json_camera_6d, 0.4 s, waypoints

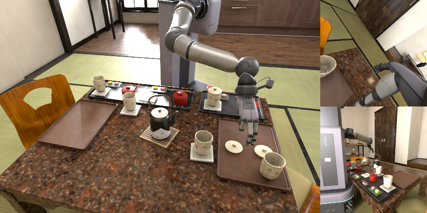R 277 80 648, 3 81 58, -9 58 -81, 81, tips 13 -9 104, 20 89 104, 5 89 105, -9 34 55. Base. Camera 996, -3 -81 -58
{"arm": {"position": [0.277, 0.080, 0.648], "rotation": [0.995, 0.032, -0.094, -0.095, 0.583, -0.807], "gripper": 0.081, "thumb": [0.013, -0.009, 0.104], "index": [0.020, 0.089, 0.104], "middle": [0.005, 0.089, 0.105], "ring": [-0.009, 0.034, 0.055]}, "base": [0.000, 0.000, 0.000]}

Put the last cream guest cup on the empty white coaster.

{"arm": {"position": [0.367, 0.086, 0.643], "rotation": [0.999, -0.006, -0.043, -0.031, 0.586, -0.810], "gripper": 0.081, "thumb": [0.013, -0.010, 0.104], "index": [0.020, 0.089, 0.104], "middle": [0.005, 0.089, 0.105], "ring": [-0.009, 0.034, 0.056]}, "base": [0.000, 0.000, 0.000]}
